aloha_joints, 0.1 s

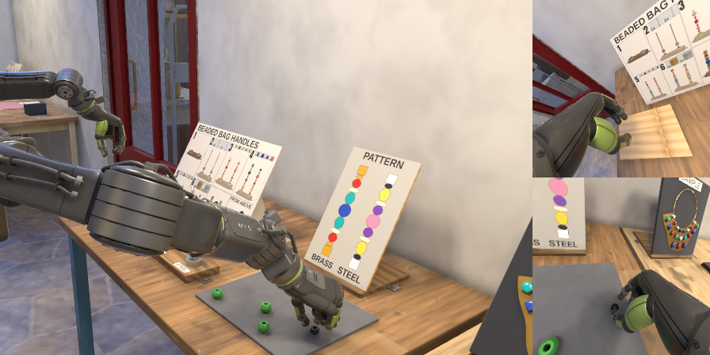R joints 90 78 -117 97 45 -38 96, 503 -475 36, 20 23 -95, 73 -68 -1, 11, tips 16 28 123, 15 66 125, 7 43 73, -10 40 65, -21 39 59. L joints 102 67 -97 108 66 -69 56, 522 330 208, 1 0 -100, -99 -17 -1, 25, tips 15 -27 125, 23 -67 125, 6 -66 126, -10 -40 66, -21 -39 60. Torso joints 383. Base. Camera -145 -1018 547, 66 70 -27, 73 -69 2
[1.785, 1.172, -1.698, 1.887, 1.145, -1.207, 0.973, 0.26, 0.015, -0.027, 0.125, 0.023, -0.067, 0.125, 0.006, -0.066, 0.126, -0.010, -0.040, 0.066, -0.021, -0.039, 0.060, 1.572, 1.362, -2.041, 1.686, 0.781, -0.668, 1.674, 0.12, 0.016, 0.028, 0.123, 0.015, 0.066, 0.125, 0.007, 0.043, 0.073, -0.010, 0.040, 0.065, -0.021, 0.039, 0.059, 0.383, 0.000, 0.000, 0.000]

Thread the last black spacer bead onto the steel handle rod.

[1.786, 1.173, -1.697, 1.889, 1.145, -1.208, 0.973, 0.26, 0.015, -0.027, 0.125, 0.023, -0.067, 0.125, 0.006, -0.067, 0.125, -0.010, -0.040, 0.066, -0.021, -0.039, 0.059, 1.537, 1.344, -2.042, 1.668, 0.744, -0.646, 1.718, 0.17, 0.015, 0.025, 0.125, 0.014, 0.069, 0.126, 0.007, 0.043, 0.075, -0.010, 0.040, 0.065, -0.021, 0.039, 0.059, 0.383, 0.000, 0.000, 0.000]
